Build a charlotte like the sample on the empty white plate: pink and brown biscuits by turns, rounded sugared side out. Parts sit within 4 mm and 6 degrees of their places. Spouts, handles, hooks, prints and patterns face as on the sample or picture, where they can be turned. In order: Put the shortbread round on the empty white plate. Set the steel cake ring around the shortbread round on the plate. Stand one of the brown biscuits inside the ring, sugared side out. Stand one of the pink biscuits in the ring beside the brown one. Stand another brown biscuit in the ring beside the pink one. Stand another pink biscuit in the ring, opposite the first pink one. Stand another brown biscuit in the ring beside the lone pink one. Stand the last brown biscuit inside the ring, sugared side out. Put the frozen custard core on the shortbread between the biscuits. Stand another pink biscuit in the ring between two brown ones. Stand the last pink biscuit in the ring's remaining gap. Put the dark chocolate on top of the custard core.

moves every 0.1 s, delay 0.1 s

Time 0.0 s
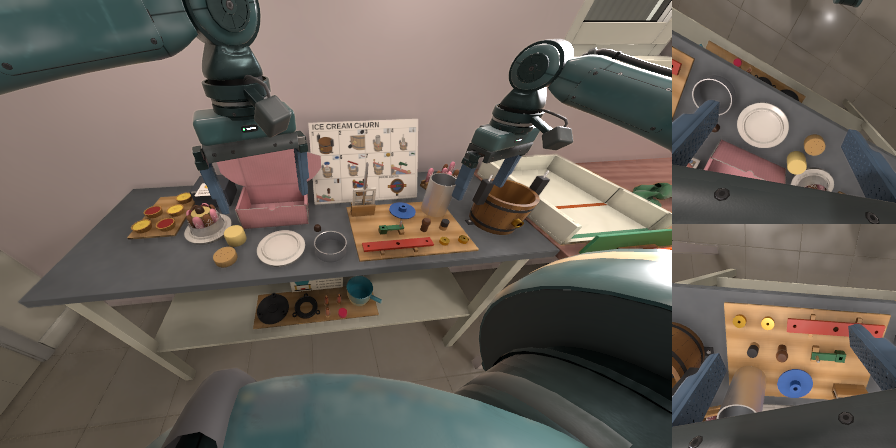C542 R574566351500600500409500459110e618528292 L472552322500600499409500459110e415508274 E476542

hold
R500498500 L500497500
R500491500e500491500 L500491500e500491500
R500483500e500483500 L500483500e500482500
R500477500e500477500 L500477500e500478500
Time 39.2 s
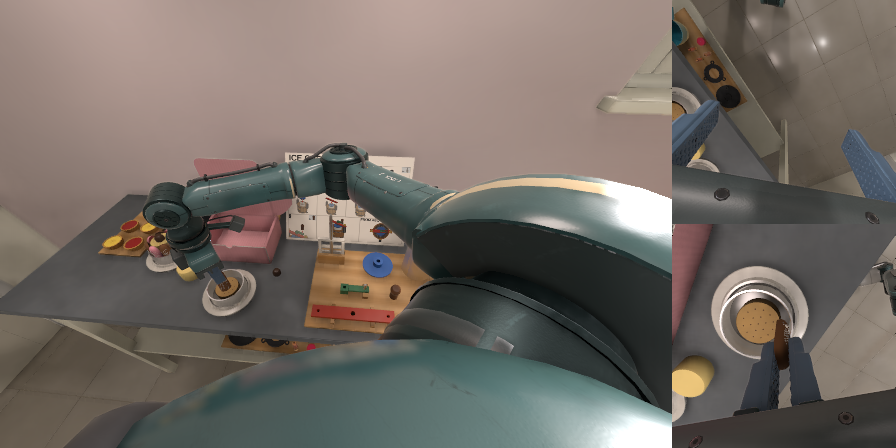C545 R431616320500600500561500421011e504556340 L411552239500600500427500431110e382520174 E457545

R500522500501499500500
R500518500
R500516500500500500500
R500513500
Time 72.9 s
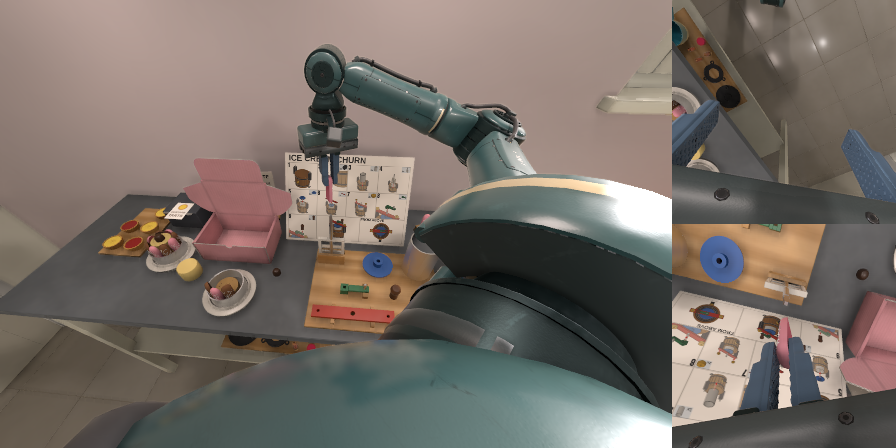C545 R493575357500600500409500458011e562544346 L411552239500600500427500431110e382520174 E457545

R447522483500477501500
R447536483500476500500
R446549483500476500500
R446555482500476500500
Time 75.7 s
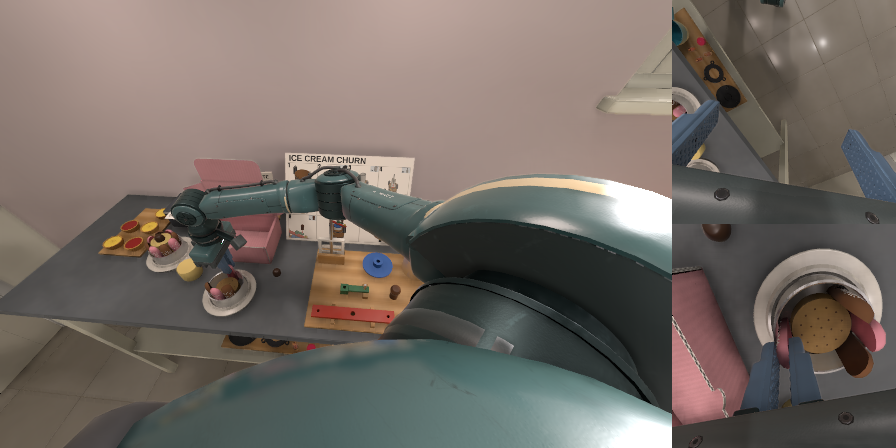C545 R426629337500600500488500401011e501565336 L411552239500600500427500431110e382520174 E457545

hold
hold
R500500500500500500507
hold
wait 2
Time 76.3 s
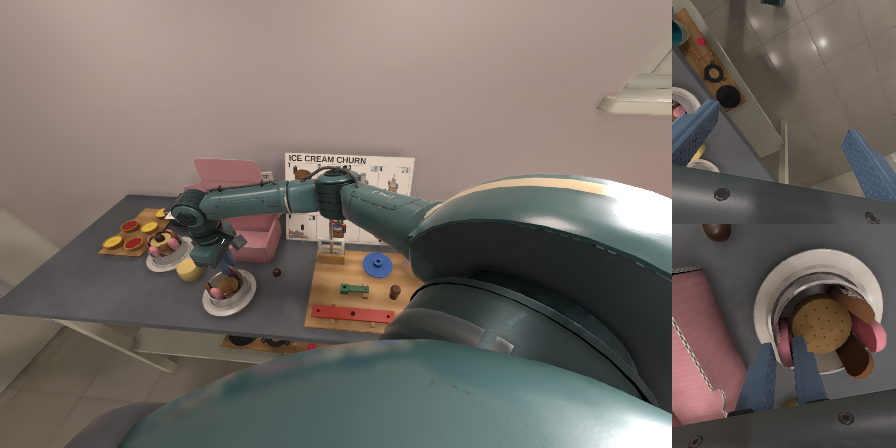C545 R426629337500600500488500401018e501565336 L411552239500600500427500431110e382520174 E457545

R500497500
R500492500
R501480500
R503464500500501500500e504482509
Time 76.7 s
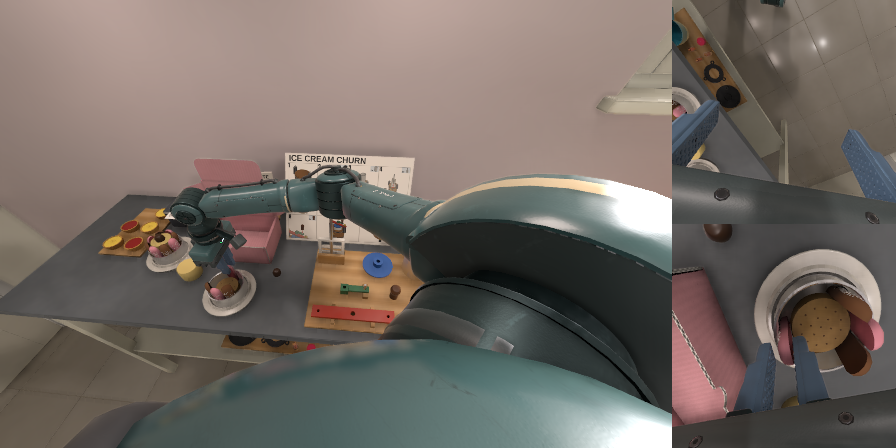C545 R427628337500600500488500401018e501564336 L411552239500600500427500431110e382520174 E457545

R511454501500505500500e510479513
R524453501500511500500e523480517
R538464501500516500503
R548480502500520500500
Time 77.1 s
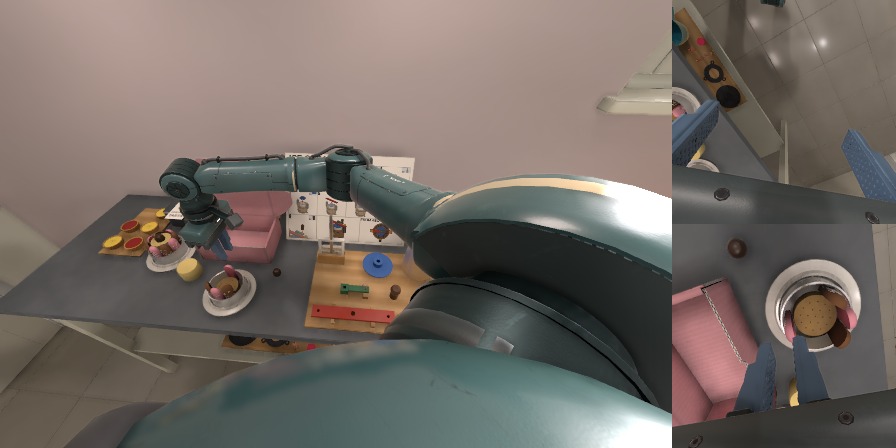C545 R432610337499600500480500402018e507556342 L411552239500600500427500431110e382520174 E457545

R553493503500522499500
R555499503499523499500
R556500503499523500500
R556501503500523500500
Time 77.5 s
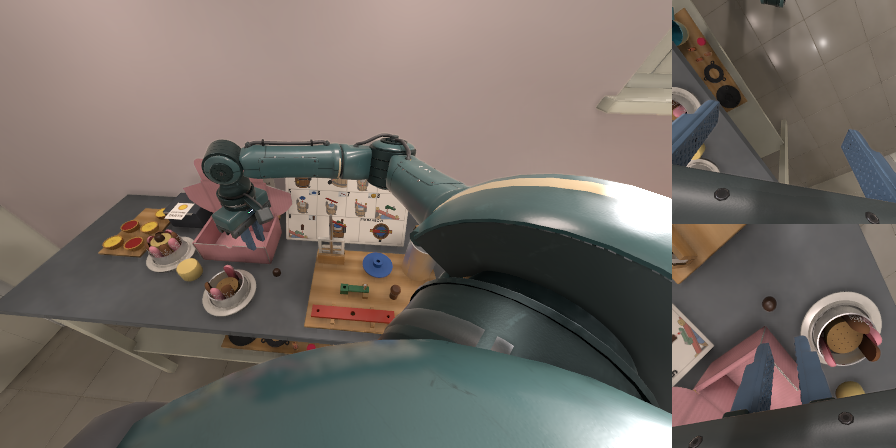C545 R454604338499600501450500413021e528556348 L411552239500600500427500431110e382520174 E457545

R555501504500524499500
R555501505499524499500
R555501507499523500500
R555501507500523500500
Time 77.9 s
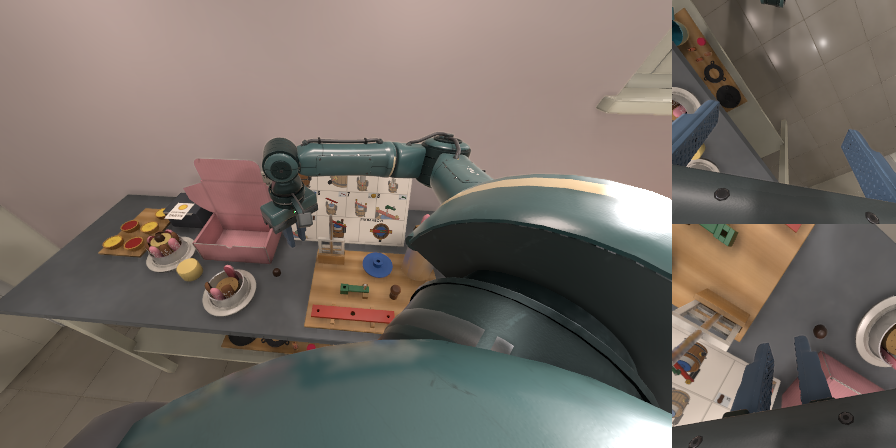C545 R479604340500600501423500436021e553554347 L411552239500600500427500431110e382520174 E457545

R554501508500523500500
R553501509500523499500
R554500510500523499500
R554500511500523500500
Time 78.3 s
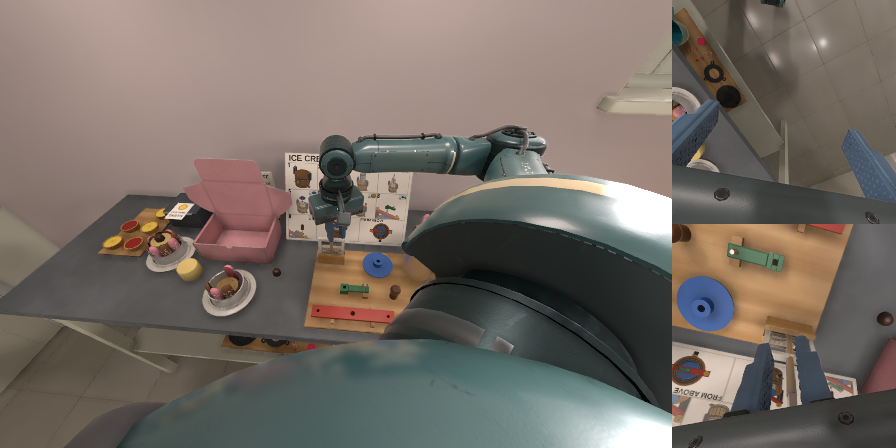C545 R502604343500600501406500467021e577547339 L411552239500600500427500431110e382520174 E457545

R553500512500523500500
R553500513499523500500
R553500514500522500500e528477466
R552500515500522500500e525481466
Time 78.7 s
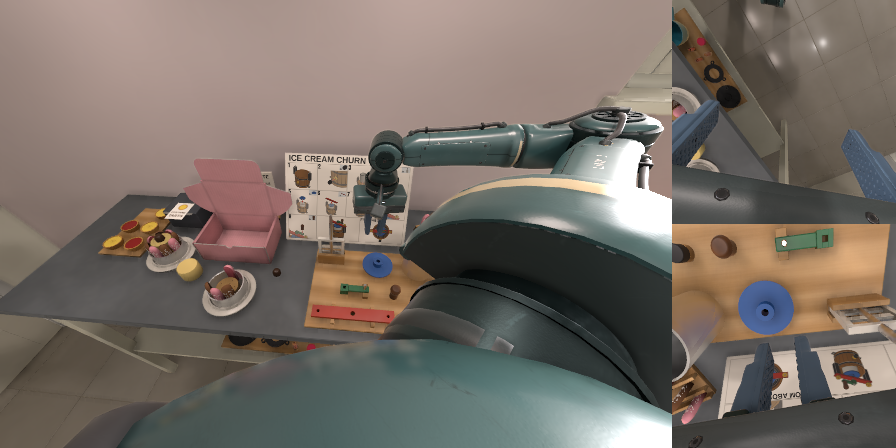C545 R526604348500600500400500502021e595535324 L411552239500600500427500431110e382520174 E457545

R552500516500523500500
R552500517500523499500
R551500519500523499500
R551500519500523500500
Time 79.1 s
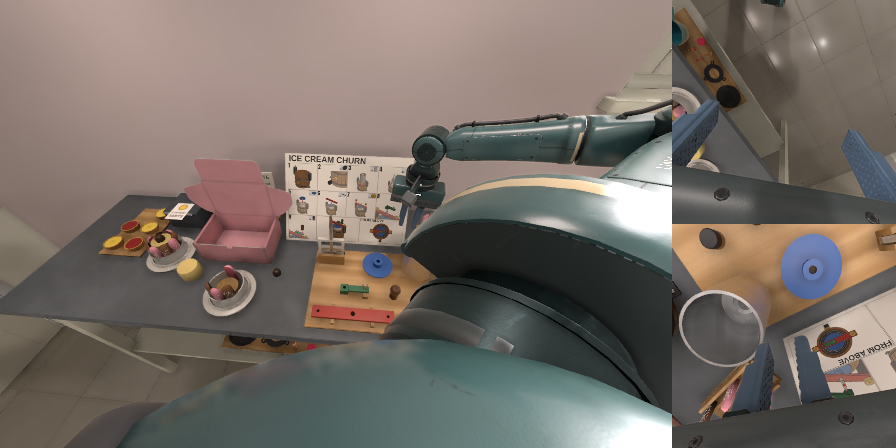C545 R549605356500600500407500536021e604528310 L411552239500600500427500431110e382520174 E457545

R551500520500523500500
R551499521500523500500e504498490
R550502521500522500500e503502494
R550506522500522499500
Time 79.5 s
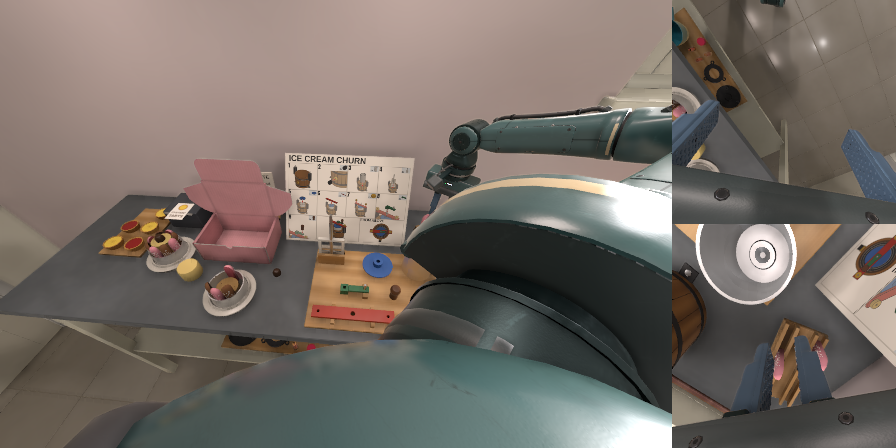C545 R571604365499600500425500566021e607524304 L411552239500600500427500431110e382520174 E457545

R549514523500523499500
R549525523500523500500
R546528521501521500500
R541521519501518499500
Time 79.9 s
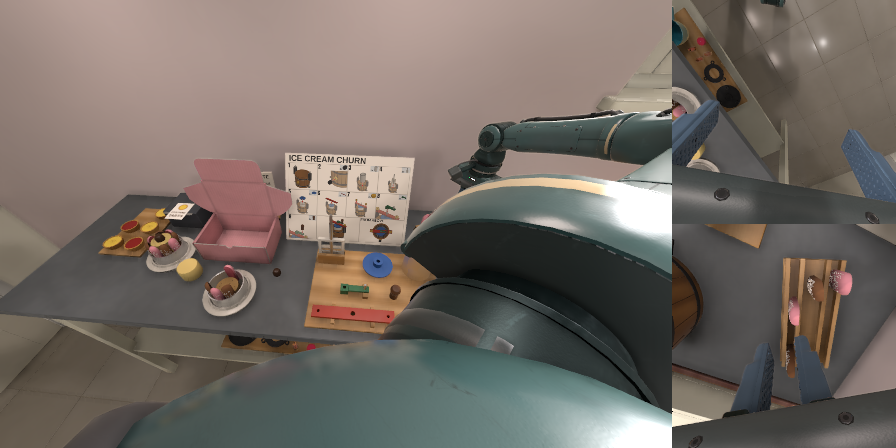C545 R593611375499600499453500588021e606527307 L411552239500600500427500431110e382520174 E457545

R530511515501514499500
R516504509500508499500
R507501504500503500500
hold
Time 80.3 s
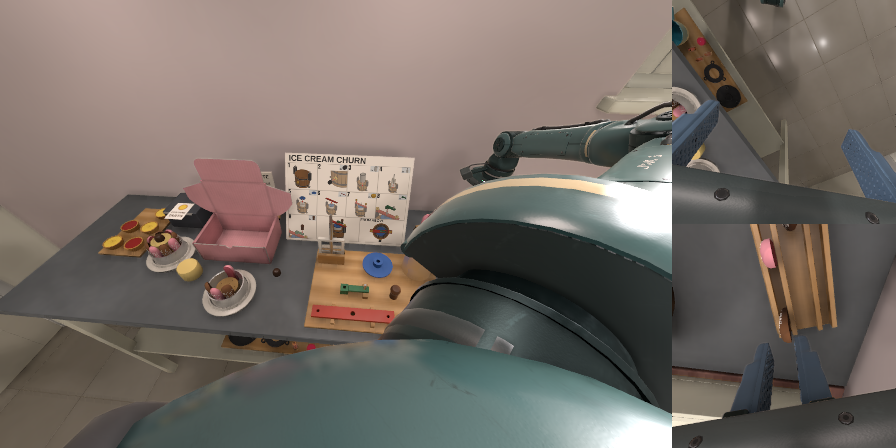C545 R607617381500600500472500596021e603531313 L411552239500600500427500431110e382520174 E457545

hold
hold
hold
hold
R500505499
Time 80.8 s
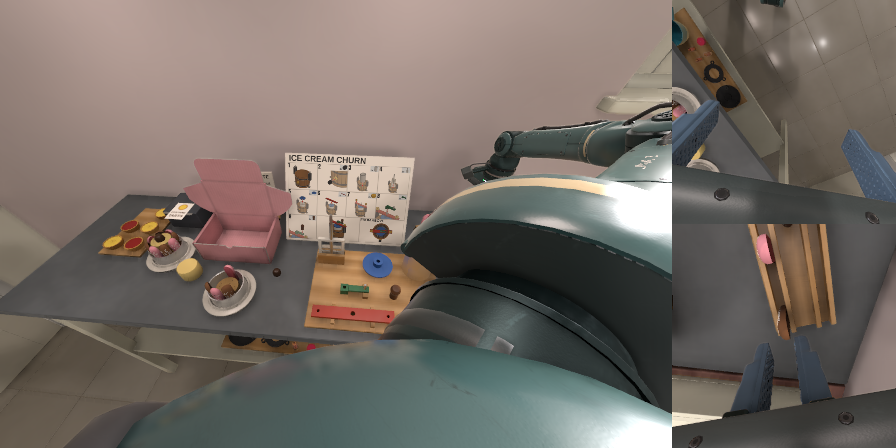C545 R607617381500600500473500596021e603531313 L411552239500600500427500431110e382520174 E457545

R500511499500501499500
R500518500
R500522500
R500521500
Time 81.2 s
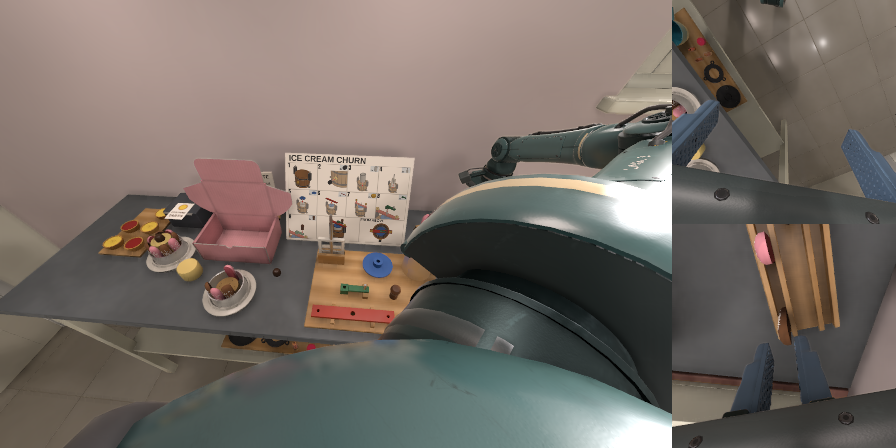C545 R607621381501600500474500597021e602532315 L411552239500600500427500431110e382520174 E457545

R500518500
R500512500
R499506500
R500502500
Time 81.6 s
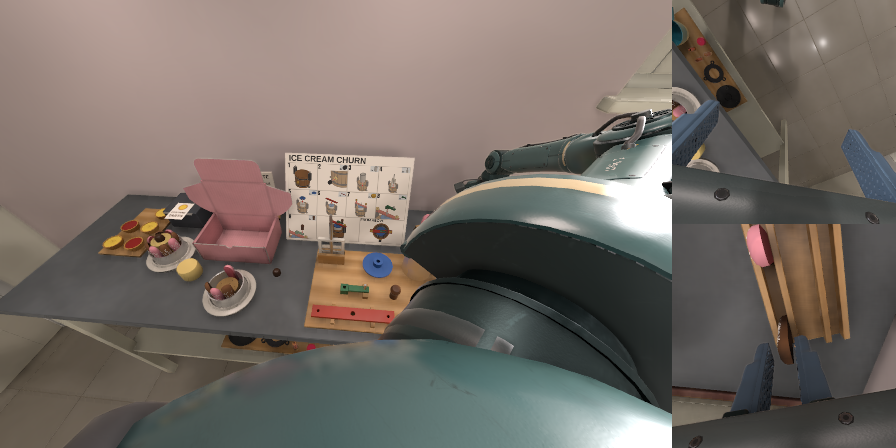C545 R607629381500600500474500597021e600534318 L411552239500600500427500431110e382520174 E457545

hold
hold
R500500500500500500488
hold
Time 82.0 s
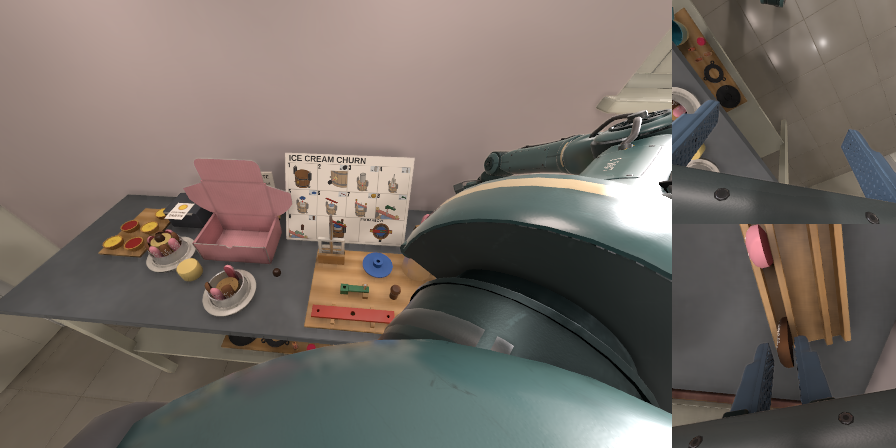C545 R607630381500600500474500597021e600535318 L411552239500600500427500431110e382520174 E457545

hold
hold
hold
hold
R500496500
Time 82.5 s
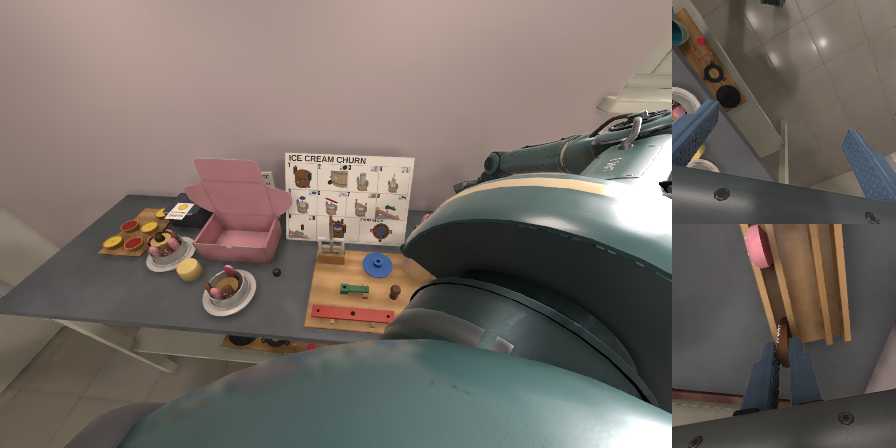C545 R607630381500600500474500597011e600535318 L411552239500600500427500431110e382520174 E457545

R500489500
R499475500
R497460499500499500500
R491447495500495501500e513487477
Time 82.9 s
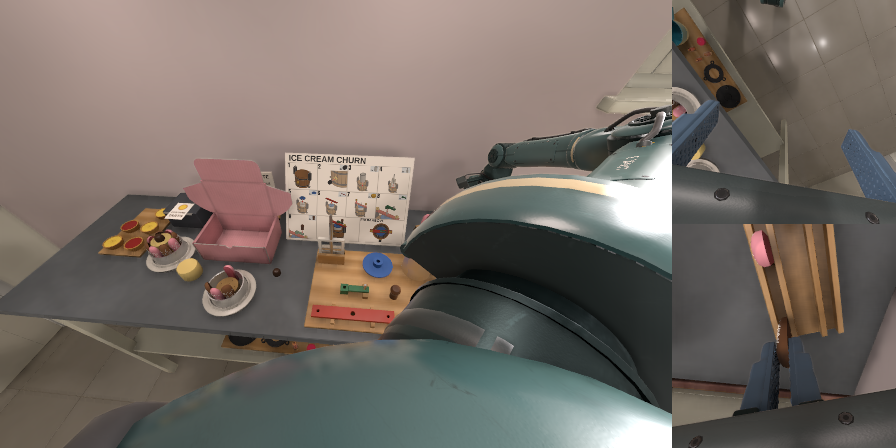C545 R607622381501600500474500596011e602533316 L411552239500600500427500431110e382520174 E457545

R482440491500489501500
R469443485499482500500
R458453480499476500500
R452469478499473500500
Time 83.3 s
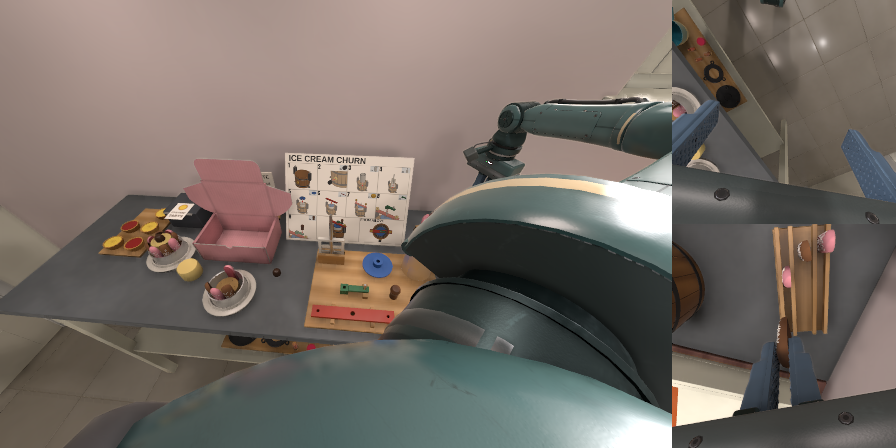C545 R597597376500600501454500589011e607526305 L411552239500600500427500431110e382520174 E457545

R450484477499472500500
R449495478499471500500
R448500478499471501500
R448501479499471501500e499505506
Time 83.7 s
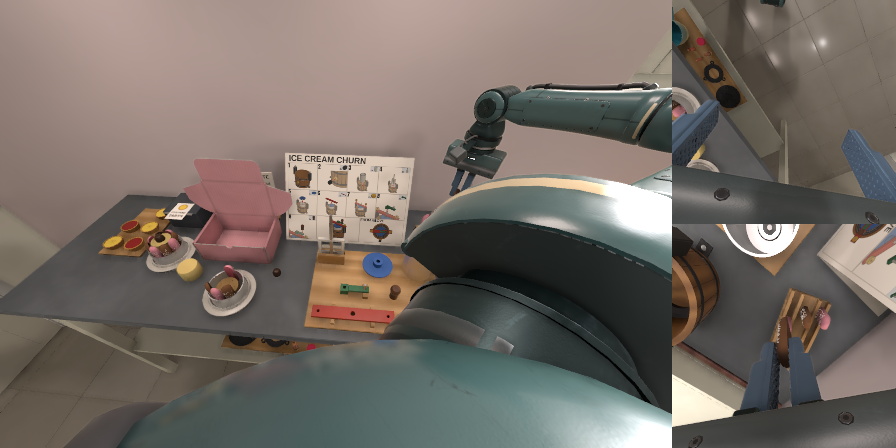C545 R575590366501600500422501562011e608522300 L411552239500600500427500431110e382520174 E457545

R448501479500471501500e497507510
R449501480500472501500e495509515
R449501481499472500500
R448500482499471500500
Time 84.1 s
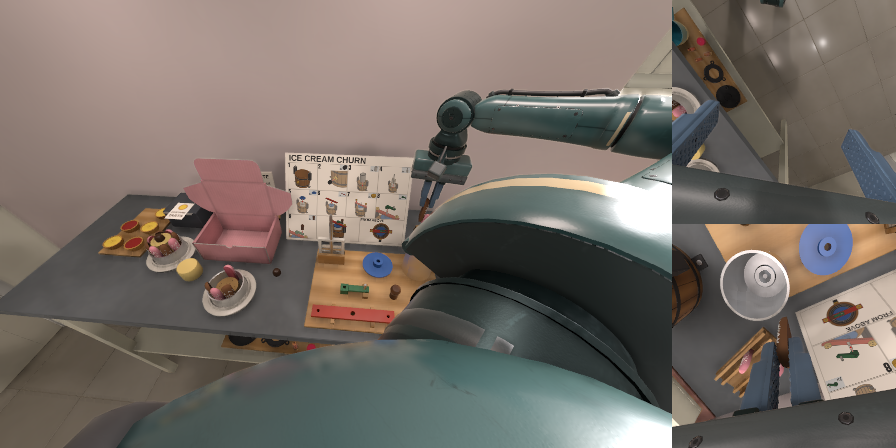C545 R553591357500600501403500523011e607525304 L411552239500600500427500431110e382520174 E457545

R448501482499471500500
R448500484500472501500
R447500485500472501500
R448500485499472500500
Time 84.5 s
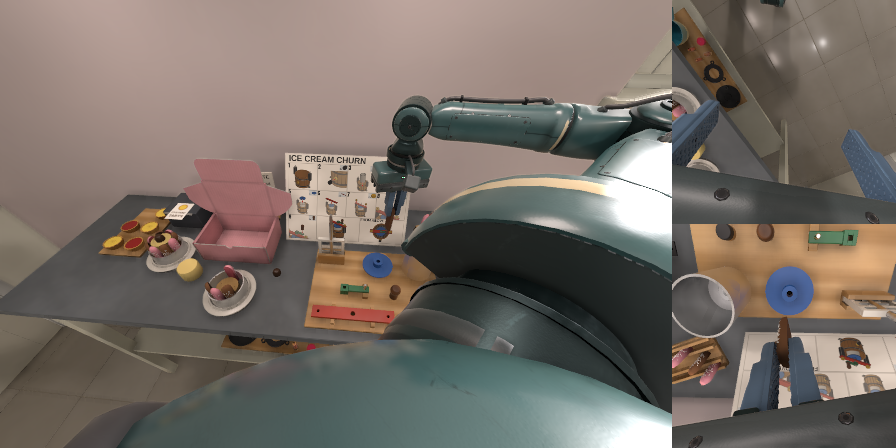C545 R530591349500600501402500479011e600531318 L411552239500600500427500431110e382520174 E457545

R448501486499472500500
R447501488500472500500
R447500489500472500500
R446500489500472501500
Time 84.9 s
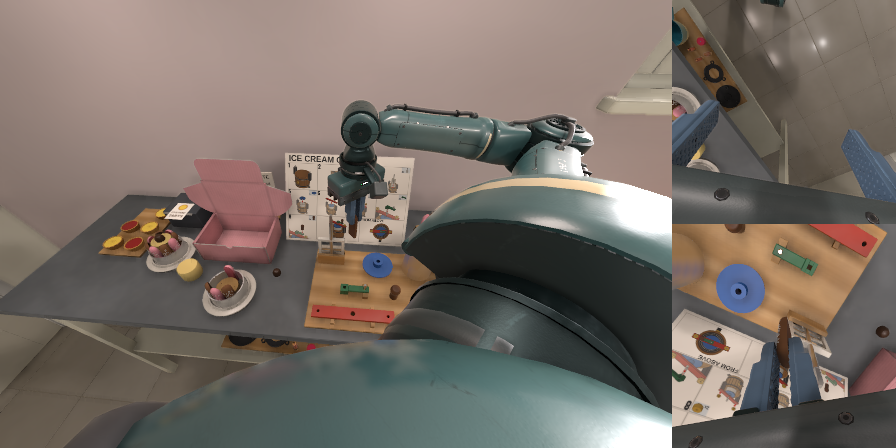C545 R507591343501600500420501440011e583543335 L411552239500600500427500431110e382520174 E457545

R446500490500472501500e445517524
R447500491500471500500e444511520
R446500492500471500500
R446500493500472500500
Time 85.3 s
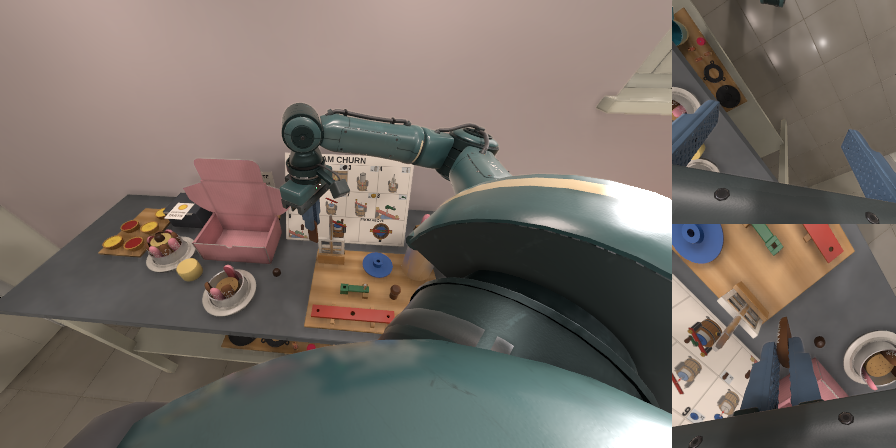C545 R483590339500600500454500411011e559551346 L411552239500600500427500431110e382520174 E457545

R446501493499472500500e445498506
R446503494500472500500e449493503
R446507496500472501500
R445520496500472501500
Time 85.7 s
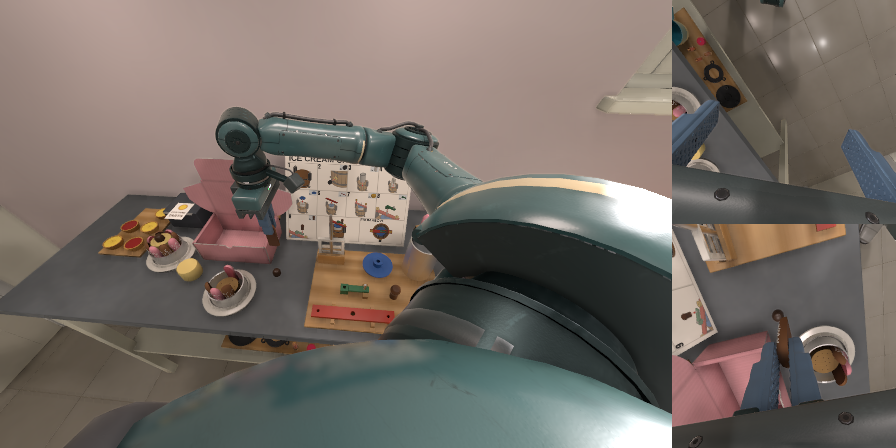C545 R459591337501600500495500400011e534551349 L411552239500600500427500431110e382520174 E457545

R445531497500471501500
R445537497500471500500
R447535497500473500500
R452525497500475501500
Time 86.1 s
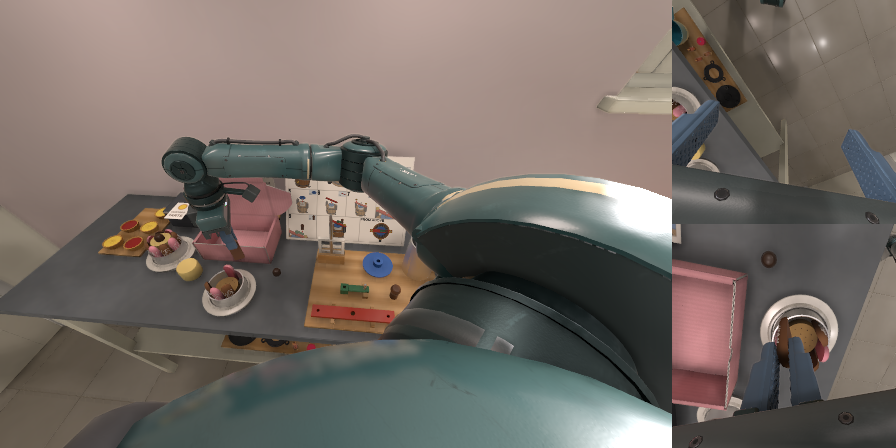C545 R435604335501600500538499407011e512555344 L411551239500600500427500431110e382520174 E457545

R461512499500479501500
R475504500500487501500
R487501500500494501500
R495501501
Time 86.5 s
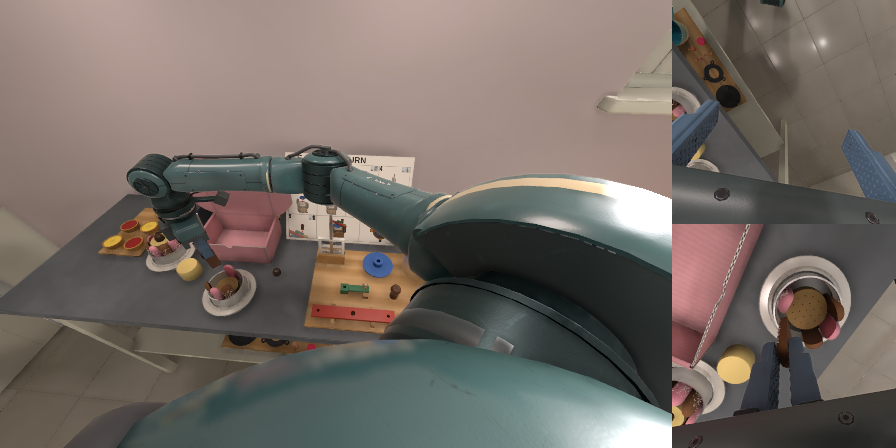C545 R421609334501600500561499421011e495555336 L411551239500600500427500431110e382520174 E457545

hold
R500500501500500501500
hold
R500501500
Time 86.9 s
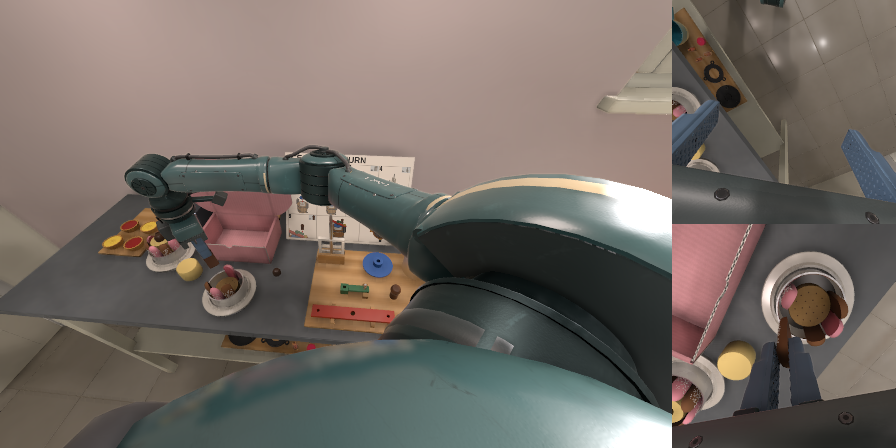C545 R420609334500600500562500421011e494555335 L411551239500600500427500431110e382520174 E457545

R500506500
R499512500
R499519500
R500525500
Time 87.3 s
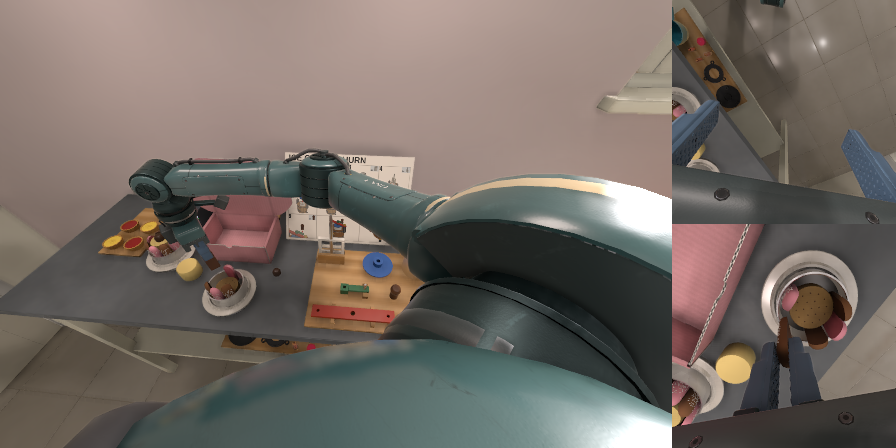C545 R419613334500600500562500421011e494557335 L411551239500600500427500431110e382520174 E457545

R500526500
R500523500e499507496
R500519499
R500515500
